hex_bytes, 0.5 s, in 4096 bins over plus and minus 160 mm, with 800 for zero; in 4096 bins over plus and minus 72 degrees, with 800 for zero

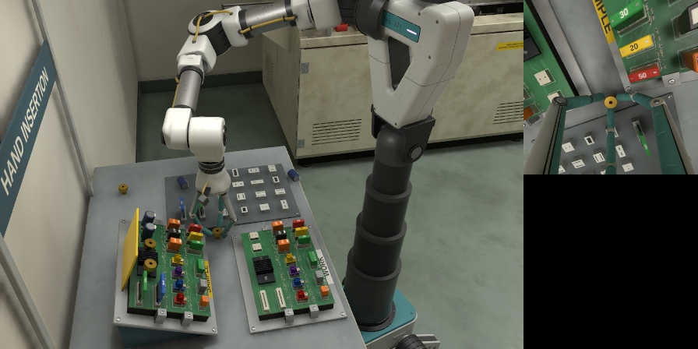R -120 871 890, 0 100 0, -76 0 65, 26, tips 0 -20 200, 17 10 201, -16 10 200. Base. Camera 892, 0 61 79, 100 1 0

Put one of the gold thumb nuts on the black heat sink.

800800800800800800F648008937E37EF7F88028637B17E3800800800
